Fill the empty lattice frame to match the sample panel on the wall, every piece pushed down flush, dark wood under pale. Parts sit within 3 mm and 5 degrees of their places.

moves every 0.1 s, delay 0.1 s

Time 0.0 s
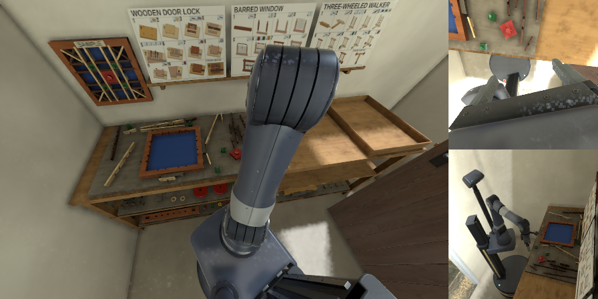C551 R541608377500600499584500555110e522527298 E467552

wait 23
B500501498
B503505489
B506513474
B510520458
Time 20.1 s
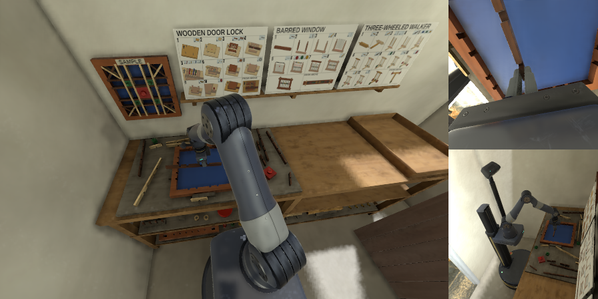C548 R473669374506600500485501599009e502552321 E492548

hold
R487500497500490501500
R471500493500478501500
R457501489500467501500
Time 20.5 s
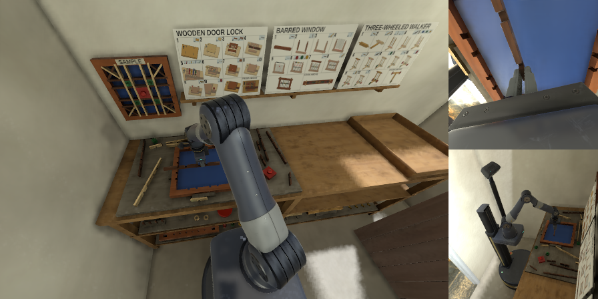C548 R469669373506600500475502597009e501552321 E492548

R448501486499460502500
R443502486499457502500
R443502486499457502500
R443501485499457502500
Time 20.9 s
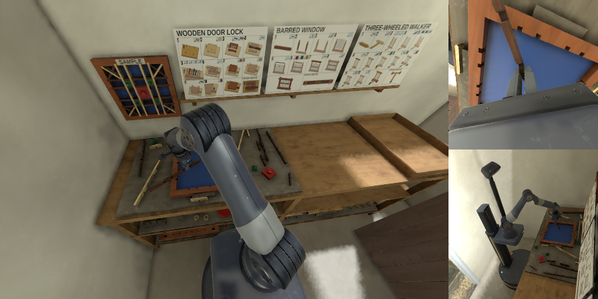C548 R446670367504600501424502565009e491556318 E492548

R443501485499457502500
R445504485498457502500
R448509486498459502500
R464522491499472501500
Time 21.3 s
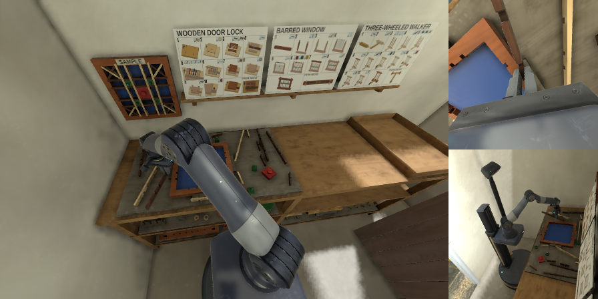C548 R422672361501600500400501505009e478565316 E492548

R483533495500487501500
R496530498500495501500
R500519500
R501512500
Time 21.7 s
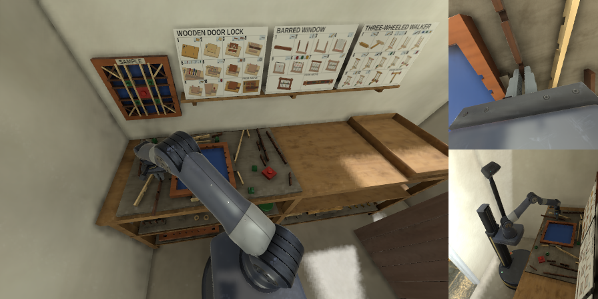C548 R414684359501600499401501485009e471576317 E492548

R501509499
R502505499
hold
hold
R502504499499500500513
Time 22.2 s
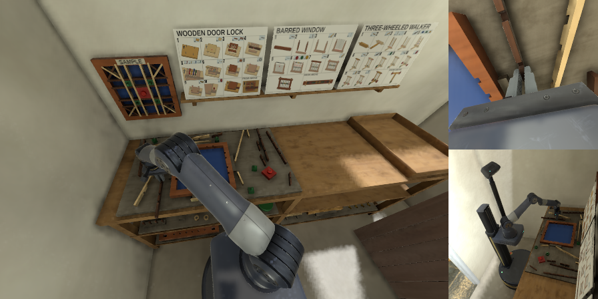C548 R414686359500600500401500485009e470578317 E492548

R502503499
R502502499
R501494500
R501481500
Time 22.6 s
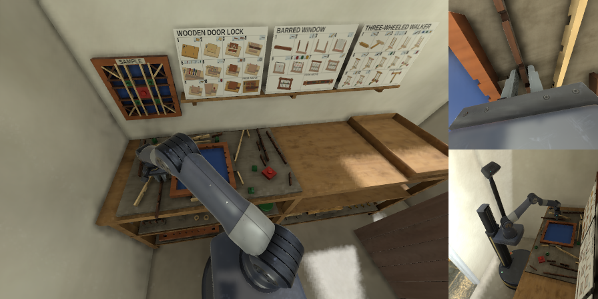C548 R414687359500600499401500485022e470578317 E492548

R501470498
R502472492
R503481486
R503490489
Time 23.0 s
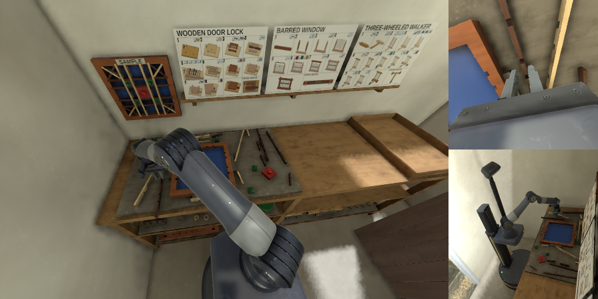C548 R415676357500600499401500485022e472572315 E492548

hold
R501499499
hold
R500501499
R500513499500501499500
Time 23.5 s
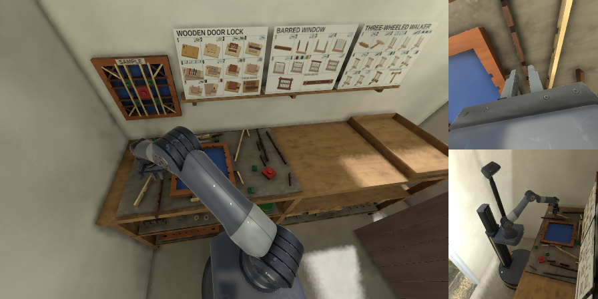C548 R415675355500600499401500485022e473569313 E492548

R500524499
R500527499
R500521499
R501511499
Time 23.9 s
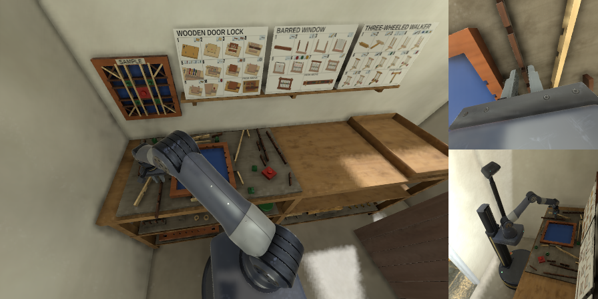C548 R415683355501600499401501486022e470575315 E492548

R501503499
hold
hold
R501499500499500500478
hold
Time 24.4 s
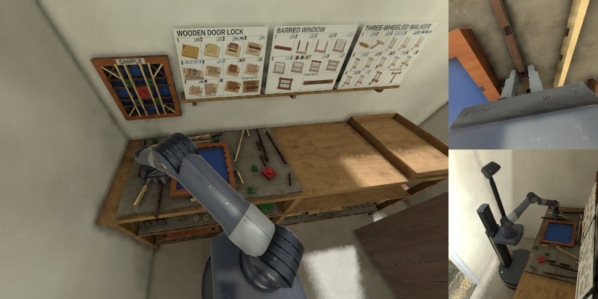C548 R415687355501600499401501486022e469576315 E492548

hold
hold
hold
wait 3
R501485499
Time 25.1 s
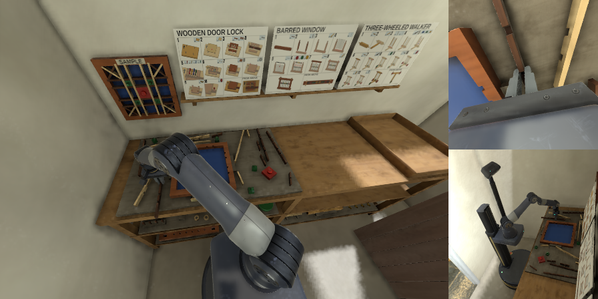C548 R415687355501600498401501486009e469577316 E492548

R503470500501501500500
R511463502500508501500
R522465506500518502500
R537478511500530503500
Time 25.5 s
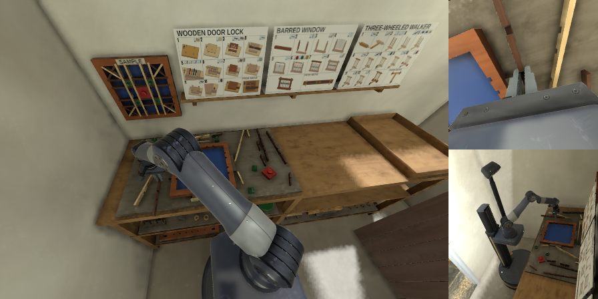C548 R416677355501600498400500491009e473570314 E492548

R549493515501539503500
R555500518501544503500
R556500518502545503500
R555500517503544503500
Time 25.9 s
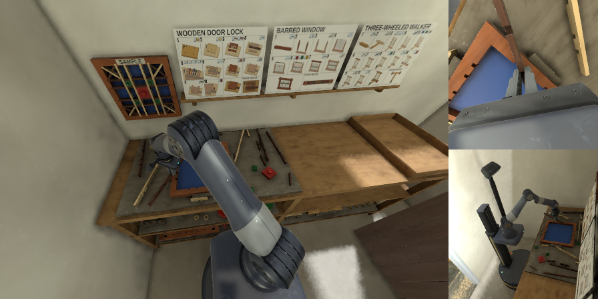C548 R435671362495600501411496544009e485558316 E492548

R555501517503544502500
R556502518503544501500
R552504517504541501500
R537512512503529500500
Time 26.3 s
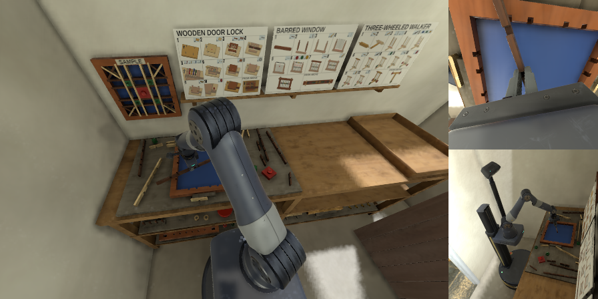C548 R459672370495599509458490590009e497552318 E492548

R520517506502516500500
R508513502501507500500
R503504500
hold
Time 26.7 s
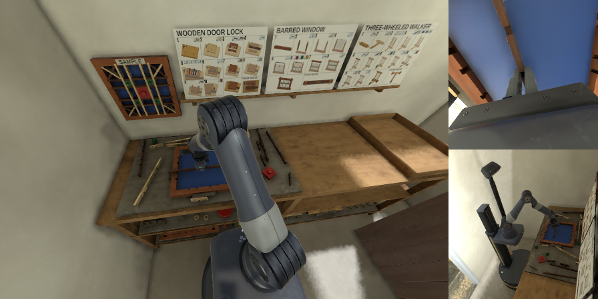C548 R469678373498599513486487598009e500553321 E492548

hold
R501500499
R501501499
R501503499500500501500
R501504499
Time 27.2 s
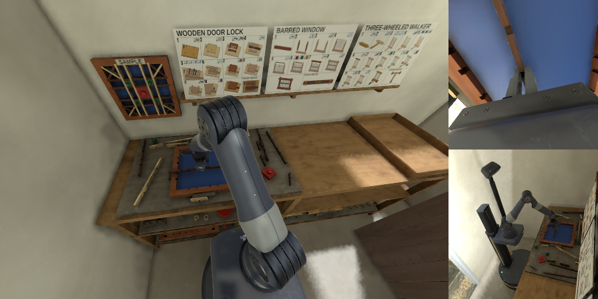C548 R469678373498599513486486598009e500553322 E492548

R500503499
R498501498500500500500
R499500497
R501500497
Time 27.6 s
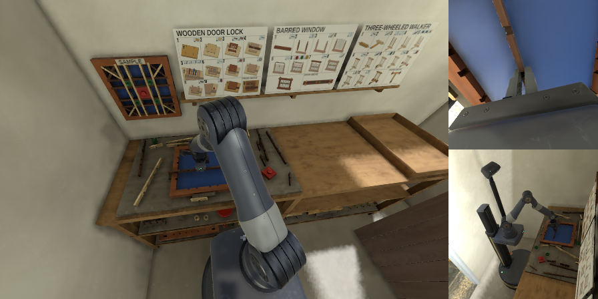C548 R469680373496599513487486598009e499554322 E492548

R502500497499500500500
R502501497497499499500
R502503499495499499500
R501505500492499498500
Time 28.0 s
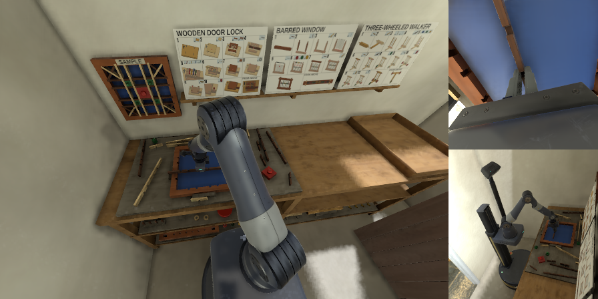C548 R469680372496599511487488598009e500554322 E492548

R500506500492499498500
R500507500493500498500
R501509500496500499500
R501510500
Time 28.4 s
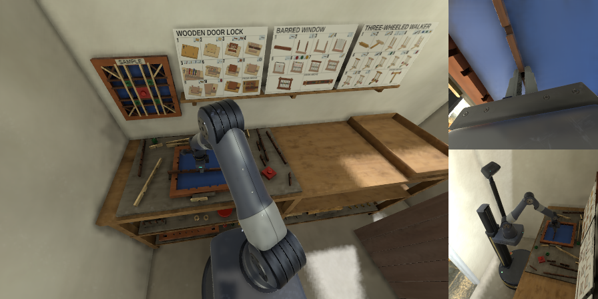C548 R469683372498600500486500599009e499558326 E492548

R501511500
hold
hold
hold
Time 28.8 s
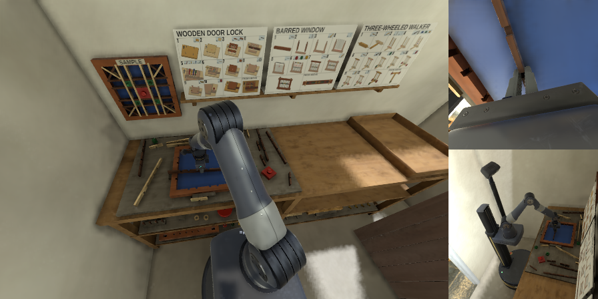C548 R468683373498600499486501599010e498559328 E492548

R501504499
R500499499500500500500
R500493499
R501486499
R501483499
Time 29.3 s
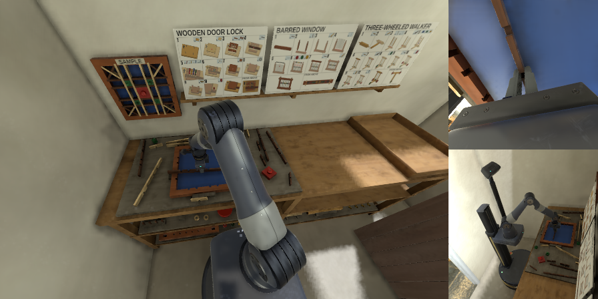C548 R469682372498600499487501599009e499558326 E492548

R501485500
R501491500
hold
hold
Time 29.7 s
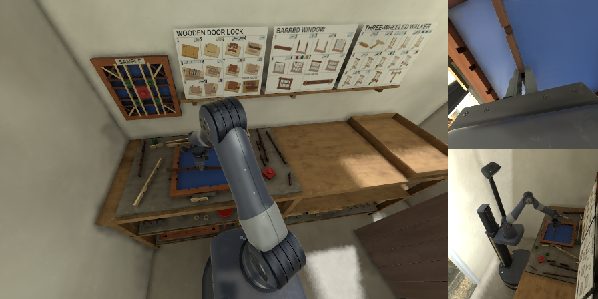C548 R469677373498600499486501599009e500555324 E492548

R501499499
R501499499501500500500
R501501500504500499500
R502503502508500497500
R503503502510500496500
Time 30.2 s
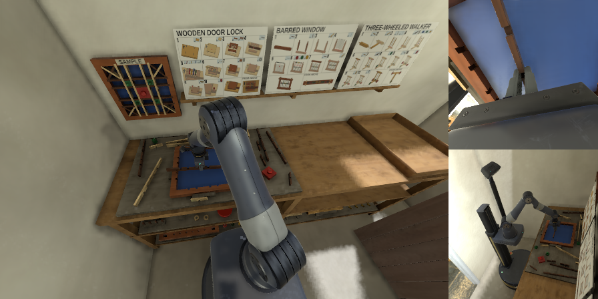C548 R469677373499600501487498599009e500555323 E492548

R503503501510500496500
R502501501506500497500
R501500500
hold
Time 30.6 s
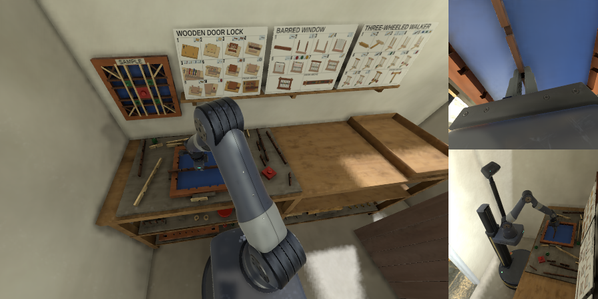C548 R469678374504599514486487598009e498554321 E492548

hold
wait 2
R501502500501499501500
R501505500
R500505498
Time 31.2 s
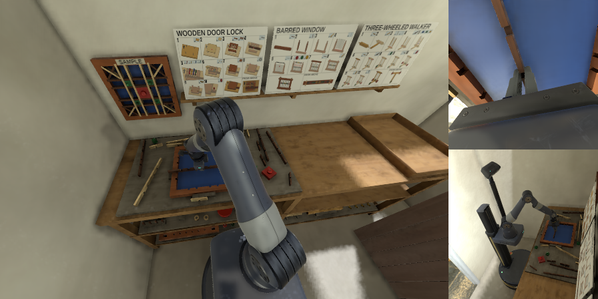C548 R469679374504599515485486598009e498554321 E492548

R498502497500500501500
R499500496
R501500496
R502500496499500499500
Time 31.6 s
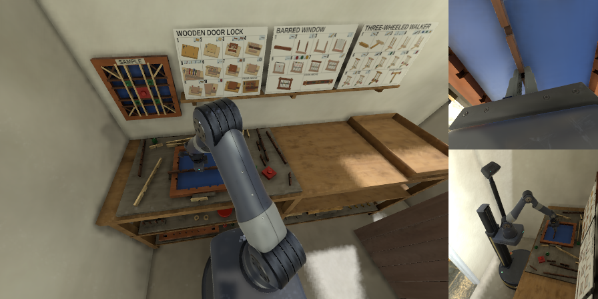C548 R469680373503599515485486598009e497555322 E492548

R502501496498499499500
R502503498495499499500
R502505500492499498500
R501506501491498498500
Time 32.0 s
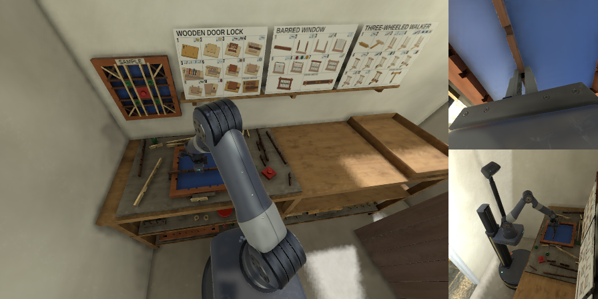C548 R469681372503599511486489598009e497555322 E492548

R500507500493499498500
R500509500
R501510500499499499500
R501511499
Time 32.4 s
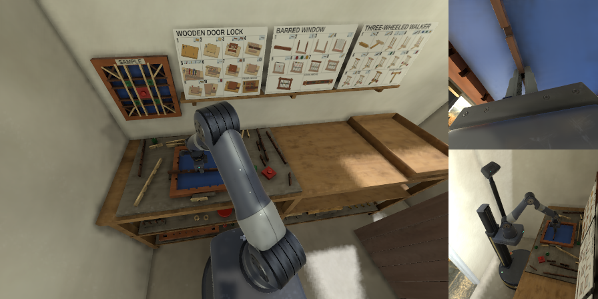C548 R469683373505600501486499599009e496559326 E492548

hold
R501510499
hold
R501508499
R501504499500500500500
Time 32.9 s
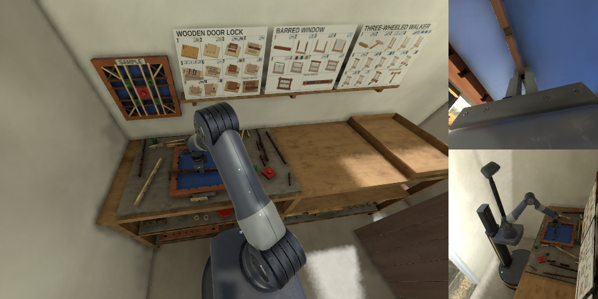C548 R469684373506600501485500599010e496560327 E492548

R501498499
R501492499
R500486499
R500483500
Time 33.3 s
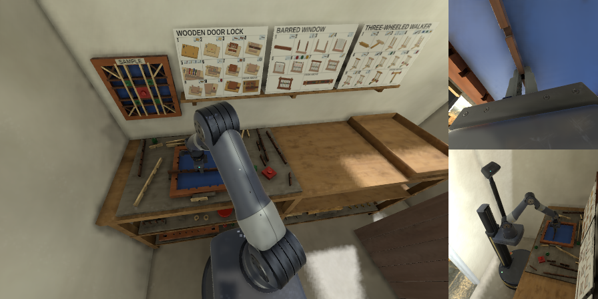C548 R469682372506600501486500599009e497559326 E492548

R501485500
R501491500
R501497499
hold
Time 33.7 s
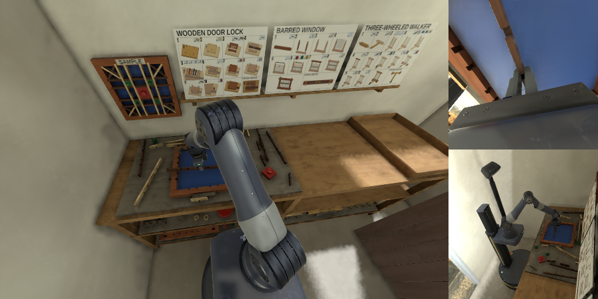C548 R469677373506600501485500599009e498556324 E492548

hold
R501492500
R501485500
R501483499
R501485499
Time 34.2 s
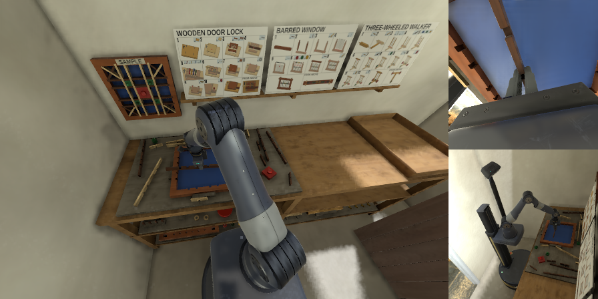C548 R469674373506600501485500599009e499554322 E492548

R501491499
hold
hold
R488500495500490501500
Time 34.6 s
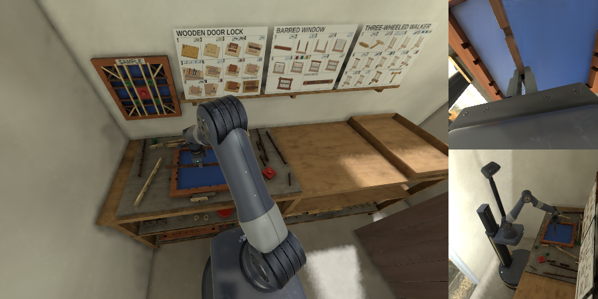C548 R469670373506600501485500599009e500552321 E492548

R474500491500478501500
R461501487500468501500
R452501483499460502500
R448501482499457502500
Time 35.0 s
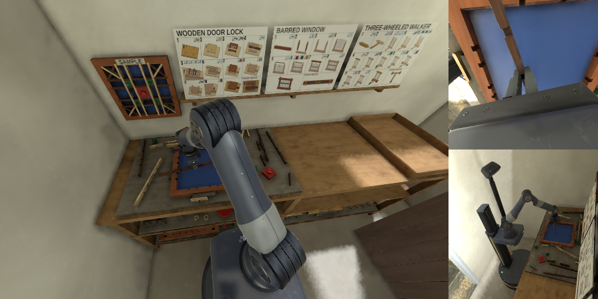C548 R459671369504600502458500591009e495554319 E492548

R448502482499456501500
R448501482498457501500
R449501481498457501500
R449504482498456501500
